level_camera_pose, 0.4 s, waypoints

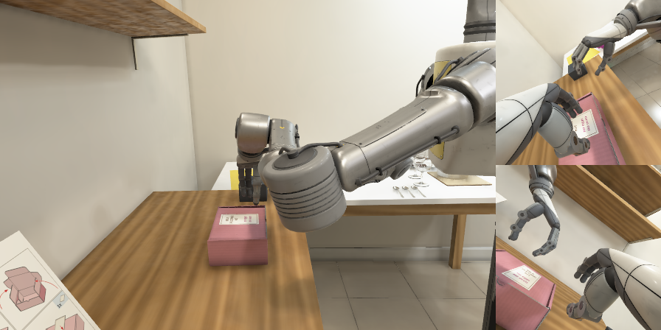R 74 336 1089, -70 71 3, -71 -70 2, 50, tips 13 18 134, 25 84 135, 7 84 135, -11 84 131. L 5 330 933, 0 100 0, 14 0 -99, 50, tips 13 -18 134, 25 -84 135, 6 -84 136, -11 -84 132. Base. Camera 489, -1 25 97, 100 5 0
R519584522430571503429430502050t500500500i500500500m500500500r500500500 L501582483500600500514500401050t500500500i500500500m500500500r500500500 B500500500

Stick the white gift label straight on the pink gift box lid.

R518584522430571503429430502050 L502577475500600500514500401059t499505500i500495500m500496499r500495500
